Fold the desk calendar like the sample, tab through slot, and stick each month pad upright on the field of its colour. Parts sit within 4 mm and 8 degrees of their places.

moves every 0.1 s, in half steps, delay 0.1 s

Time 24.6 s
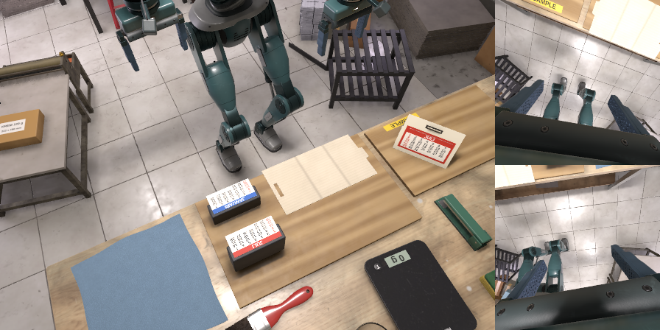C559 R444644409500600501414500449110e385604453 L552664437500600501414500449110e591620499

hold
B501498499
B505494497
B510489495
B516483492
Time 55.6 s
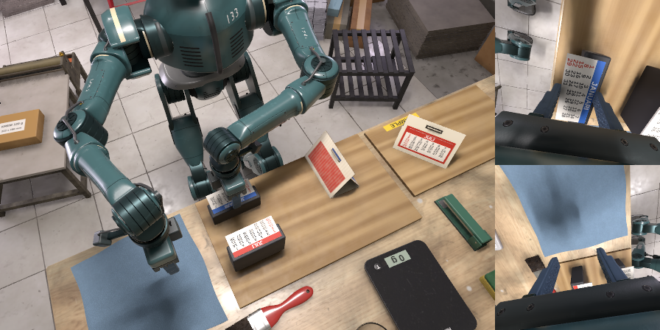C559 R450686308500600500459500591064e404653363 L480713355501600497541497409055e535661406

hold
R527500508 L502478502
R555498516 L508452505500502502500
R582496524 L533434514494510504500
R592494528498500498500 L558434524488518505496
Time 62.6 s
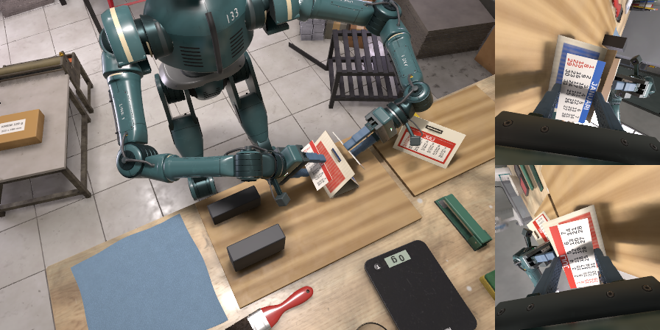C559 R535705372577554533447584486056e422693371 L558710384422549460457413478055e592678481

R513524513495478484500
R509514507497488490500
hold
hold
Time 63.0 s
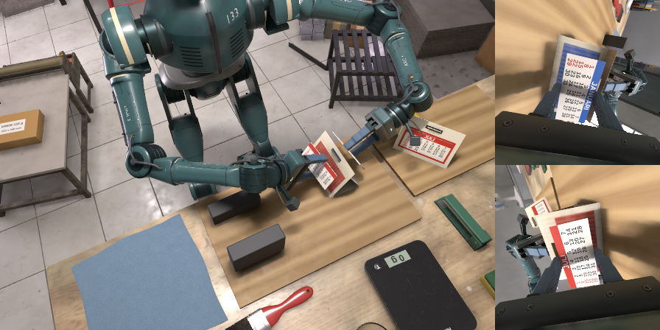C559 R538709374577548541457588478056e425698374 L558710384422549460457413478055e592678481

hold
hold
hold
R498500498
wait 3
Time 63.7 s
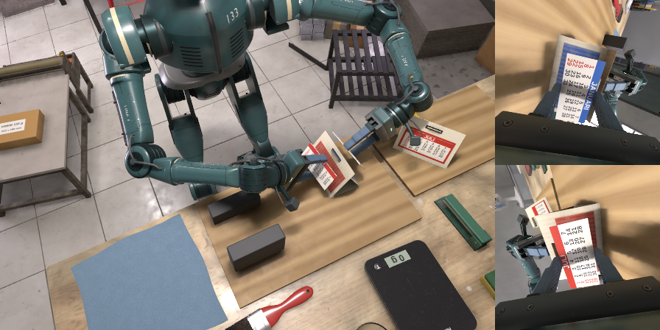C559 R537709374577548541457588478056e425698374 L558710384422549460457413478055e592678481

R504500502500506498500 L502502494500506502500
R506500504502514496500 L501504488498512504500
R510508505502514498500 L493510486498514504500
R515514507500510498500 L487516487500508502500e490528475
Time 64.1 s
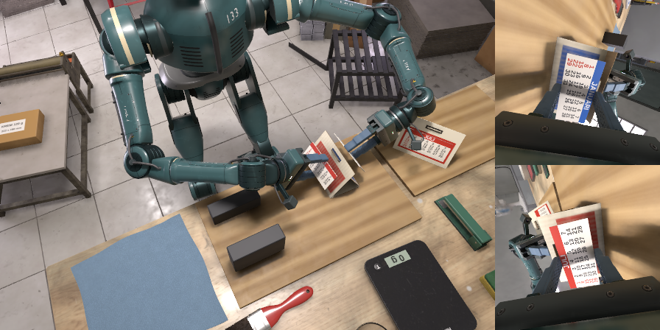C559 R538709374581547536457588481056e424699375 L558710383419547464457412480055e591680478

R519518509 L485520491e491528485
R517518507500502500500 L485520493
R512514505 L488514495
R510510503 L490510497
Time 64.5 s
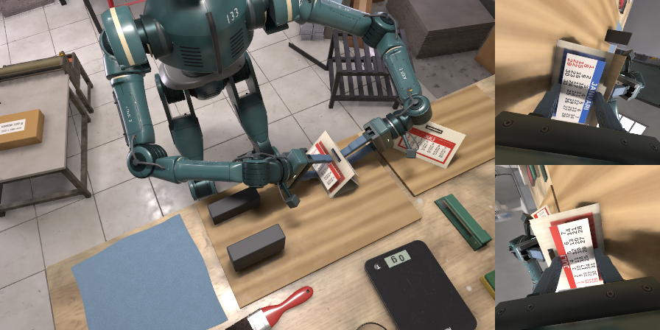C559 R542713376582547534457588482056e425701376 L555714381418547466457412481055e590684474

R508506503 L492506497
R506504502 L494504496
hold
L498502500500502500500
